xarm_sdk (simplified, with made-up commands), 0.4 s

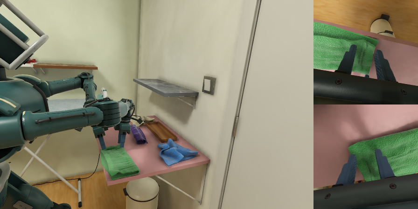R 466 91 41, -11 -1 -99, 0 -100 1, 37. L 373 93 43, 23 -1 -97, 0 100 -1, 37. Base. Camera 265 -758 490, 41 88 -26, 91 -40 7
right.set_servo_cartesian([465.8, 91.0, 41.3, 179.7, 6.5, 0.1])
right.set_gripper_position(284)
left.set_servo_cartesian([373.4, 93.0, 43.1, -179.7, 13.2, 179.9])
left.set_gripper_position(282)
base.move(0.0, 0.0, 0.0)

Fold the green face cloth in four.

right.set_servo_cartesian([466.2, 91.8, 38.2, 179.7, 7.0, 0.1])
left.set_servo_cartesian([375.0, 92.5, 40.1, -179.6, 13.2, 179.8])
base.move(0.1, 0.1, 0.0)
